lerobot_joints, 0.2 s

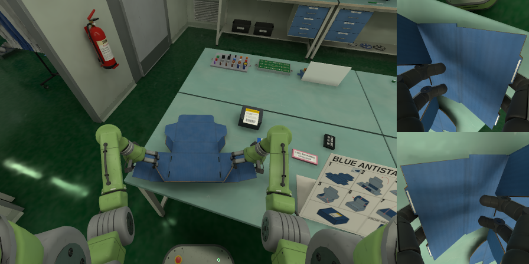R joints 13 -16 61 55 70 -131 -50, 478 -192 881, 1 38 -92, 1 92 38, 48, tips 19 -32 130, 18 32 131, -18 32 130, -18 -32 131. L joints 17 -8 49 62 76 -139 -48, 480 226 881, 0 -38 -93, 1 93 -38, 49, tips 19 32 131, 18 -32 131, -18 -32 131, -18 33 131. Torso joints 766. Base. Head 0 52. Camera 109 0 1606, 62 0 -79, 0 -100 0
{"right_j1.pos": 13.0, "right_j2.pos": -15.9, "right_j3.pos": 60.8, "right_j4.pos": 55.2, "right_j5.pos": 70.1, "right_j6.pos": -130.6, "right_j7.pos": -50.4, "right_grip.pos": 38, "right_thumb_x.pos": 18.7, "right_thumb_y.pos": -31.9, "right_thumb_z.pos": 130.4, "right_index_x.pos": 18.4, "right_index_y.pos": 31.8, "right_index_z.pos": 130.6, "right_middle_x.pos": -18.4, "right_middle_y.pos": 31.8, "right_middle_z.pos": 130.5, "right_ring_x.pos": -18.4, "right_ring_y.pos": -32.5, "right_ring_z.pos": 130.7, "left_j1.pos": 17.2, "left_j2.pos": -8.5, "left_j3.pos": 48.9, "left_j4.pos": 62.5, "left_j5.pos": 75.6, "left_j6.pos": -138.9, "left_j7.pos": -48.4, "left_grip.pos": 38, "left_thumb_x.pos": 18.7, "left_thumb_y.pos": 32.2, "left_thumb_z.pos": 130.8, "left_index_x.pos": 18.4, "left_index_y.pos": -32.3, "left_index_z.pos": 131.0, "left_middle_x.pos": -18.4, "left_middle_y.pos": -32.1, "left_middle_z.pos": 130.8, "left_ring_x.pos": -18.4, "left_ring_y.pos": 32.8, "left_ring_z.pos": 130.8, "t1.pos": 766.2, "forward.pos": 0.0, "left.pos": 0.0, "turn_left.pos": 0.0, "pan.pos": 0.1, "tilt.pos": 51.7}

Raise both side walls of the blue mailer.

{"right_j1.pos": 13.4, "right_j2.pos": -16.2, "right_j3.pos": 62.9, "right_j4.pos": 56.8, "right_j5.pos": 80.5, "right_j6.pos": -137.6, "right_j7.pos": -42.9, "right_grip.pos": 38, "right_thumb_x.pos": 18.7, "right_thumb_y.pos": -32.0, "right_thumb_z.pos": 131.1, "right_index_x.pos": 18.4, "right_index_y.pos": 31.8, "right_index_z.pos": 130.5, "right_middle_x.pos": -18.4, "right_middle_y.pos": 31.9, "right_middle_z.pos": 130.4, "right_ring_x.pos": -18.4, "right_ring_y.pos": -31.6, "right_ring_z.pos": 130.9, "left_j1.pos": 17.7, "left_j2.pos": -9.5, "left_j3.pos": 53.9, "left_j4.pos": 60.9, "left_j5.pos": 86.9, "left_j6.pos": -145.7, "left_j7.pos": -40.6, "left_grip.pos": 38, "left_thumb_x.pos": 18.7, "left_thumb_y.pos": 31.8, "left_thumb_z.pos": 131.2, "left_index_x.pos": 18.4, "left_index_y.pos": -32.4, "left_index_z.pos": 131.0, "left_middle_x.pos": -18.4, "left_middle_y.pos": -32.2, "left_middle_z.pos": 130.7, "left_ring_x.pos": -18.4, "left_ring_y.pos": 32.3, "left_ring_z.pos": 130.7, "t1.pos": 767.1, "forward.pos": -0.2, "left.pos": 0.0, "turn_left.pos": 0.0, "pan.pos": 0.2, "tilt.pos": 51.7}
